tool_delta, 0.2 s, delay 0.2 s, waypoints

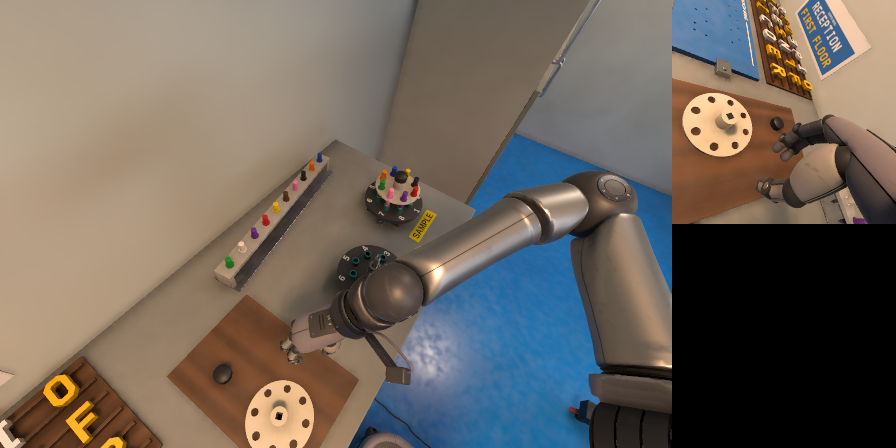R 2 509 133, 0 100 0, -99 0 -14, 30, tips 13 18 105, 20 60 106, 5 61 106, -8 34 55. Base. Camera 630, 6 79 61, 100 -8 0

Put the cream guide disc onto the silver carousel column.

R566557544500500505501t500499500i500500500m500500500r500500499 B500500500
